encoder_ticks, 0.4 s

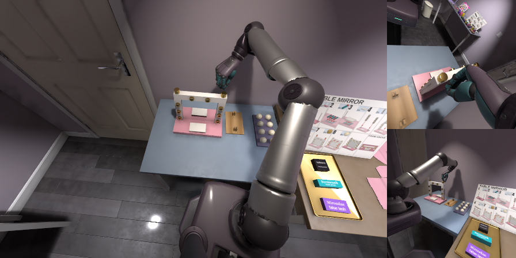R joints -2 59 44 40 -2 105 -110, 567 237 266, -1 0 -100, -80 60 0, 0, tips 15 42 124, 24 51 125, 6 50 126, -10 41 62, -22 40 56. Torso joints 634. Base. Camera 8 180 745, 49 19 -85, 36 -93 0
2021,2714,2547,2500,2029,3243,801,0,15,42,124,24,51,125,6,50,126,-10,41,62,-22,40,56,634,0,0,2048

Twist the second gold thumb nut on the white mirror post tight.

2068,2652,2549,2577,2078,3157,908,28,15,23,124,26,73,127,6,71,126,-10,40,66,-22,40,58,634,0,0,2048
